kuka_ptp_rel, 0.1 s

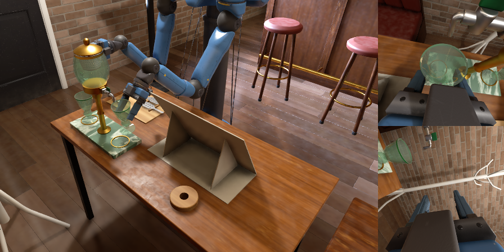R joints 5 7 132 16 -50 -100, 619 -212 999, 99 13 0, 0 0 100, 62. L joints -6 30 105 -5 -90 5, 699 168 883, 70 1 -71, 2 -100 0, 65. Torso joints 477. Base. Camera 1250 1024 1551, -60 -54 -59, -68 73 2

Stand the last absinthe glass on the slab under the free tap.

L: PTP_REL {A1 0.07, A2 0.63, A3 -1.94, A4 0.04, A5 1.32, A6 0.05}
L: GRIP(60.8)
